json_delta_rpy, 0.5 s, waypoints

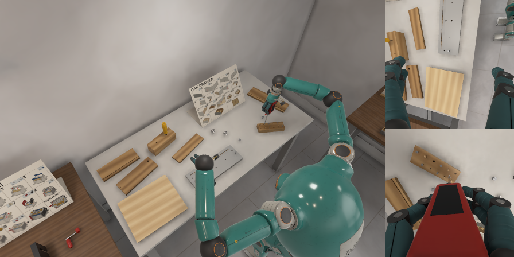R 547 -308 219, 0 -1 -100, -1 100 -1, 35, tips 0 -27 144, 12 25 146, -12 26 146. L 420 330 337, 28 -23 -93, -96 -2 -28, 126, tips 0 80 143, 12 -79 144, -12 -79 144. Base. Camera 6 689 1403, 48 -35 -80, -61 -80 -2

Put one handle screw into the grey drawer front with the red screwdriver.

{"right": {"position": {"x": 0.1, "y": 0.9, "z": 1.2}, "rotation": {"roll": -0.1, "pitch": 0.0, "yaw": 0.0}, "grip": 0.16, "thumb": {"thumb_x": 0.0, "thumb_y": 43.6, "thumb_z": -24.9}, "index": {"index_x": 0.0, "index_y": -35.0, "index_z": -16.0}, "middle": {"middle_x": 0.0, "middle_y": -35.4, "middle_z": -15.3}}, "left": {"position": {"x": 0.1, "y": 1.0, "z": -0.4}, "rotation": {"roll": -0.1, "pitch": 0.0, "yaw": 0.0}, "thumb": {"thumb_x": 0.0, "thumb_y": 0.7, "thumb_z": 0.4}, "index": {"index_x": 0.0, "index_y": 0.1, "index_z": 0.1}, "middle": {"middle_x": 0.0, "middle_y": 0.1, "middle_z": 0.3}}, "base": {"forward": 24.9, "left": 79.6, "turn_left": 0.0}}
